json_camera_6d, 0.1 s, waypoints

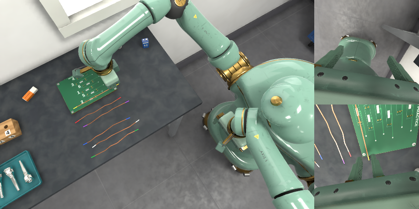R -174 -84 804, 1 32 95, -53 -80 27, 22. L 253 113 776, 2 31 95, -53 -80 27, 110. Camera 1584, 0 -32 -95
{"right": {"position": [-0.174, -0.084, 0.804], "rotation": [-0.845, 0.511, -0.157, -0.534, -0.800, 0.274], "gripper": 0.022}, "left": {"position": [0.253, 0.113, 0.776], "rotation": [-0.849, 0.508, -0.149, -0.529, -0.803, 0.275], "gripper": 0.110}}

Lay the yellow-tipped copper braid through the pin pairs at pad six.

{"right": {"position": [-0.173, -0.083, 0.804], "rotation": [-0.849, 0.502, -0.166, -0.529, -0.803, 0.276], "gripper": 0.022}, "left": {"position": [0.252, 0.114, 0.779], "rotation": [-0.849, 0.509, -0.143, -0.528, -0.804, 0.274], "gripper": 0.110}}
